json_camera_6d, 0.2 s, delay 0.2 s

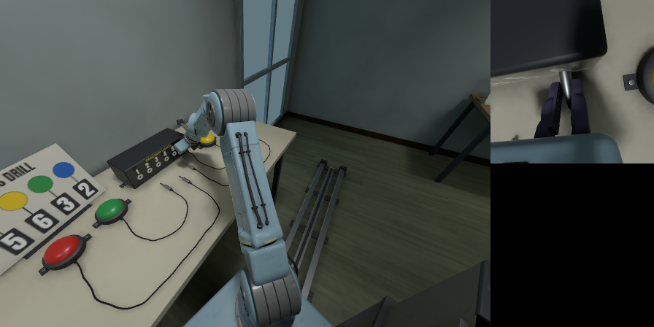R -277 -72 861, -52 39 76, 51 -56 65, 13. Base. Camera 557, 0 -76 -65
{"arm": {"position": [-0.277, -0.072, 0.861], "rotation": [-0.678, -0.729, -0.096, 0.515, -0.564, 0.645], "gripper": 0.013}, "base": [0.000, 0.000, 0.000]}

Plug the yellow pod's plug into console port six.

{"arm": {"position": [-0.282, -0.074, 0.863], "rotation": [-0.670, -0.734, -0.106, 0.517, -0.565, 0.643], "gripper": 0.000}, "base": [0.000, 0.000, 0.000]}
